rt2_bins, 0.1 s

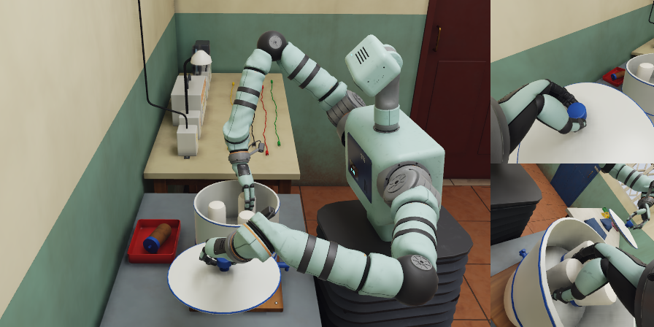R 399 -98 254, -1 -1 -100, -4 100 0, 56, tips 13 4 105, 18 73 106, 4 73 106. L 517 304 367, -18 -47 -86, -93 36 0, 27, tips 12 -19 104, 18 -57 106, 3 -58 105. Base. Camera 615 1195 1081, -14 -87 -47, -99 16 0

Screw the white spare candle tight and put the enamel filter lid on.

0 128 128 128 128 128 128 98 128 128 128 128 127 128 128 126 128 128 128 128 128 128 128 219 128 128 128 128 128 128 128 128 128 128 128 128
